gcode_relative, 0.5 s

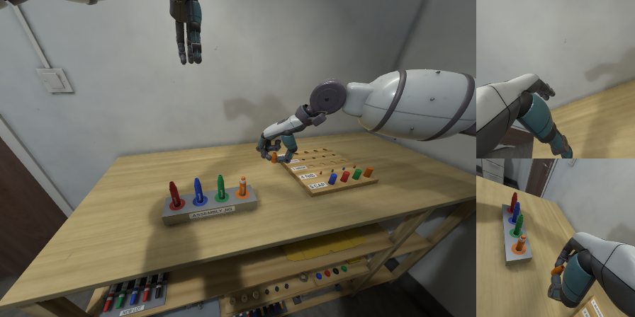R 641 -350 964, -1 0 -100, 82 58 -1, 7, tips 24 37 133, 27 73 135, 9 56 78. L 819 -144 1276, 0 0 -100, -100 0 0, 119, tips 22 14 152, 30 -130 154, 6 -130 154. Base. Camera 258 -37 1261, 78 -35 -52, -41 -91 0

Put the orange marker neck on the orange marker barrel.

T1 G91 G1 X-9.7 Y99.1 Z24.0 A0.1 B-0.1 C0.4 S0.0
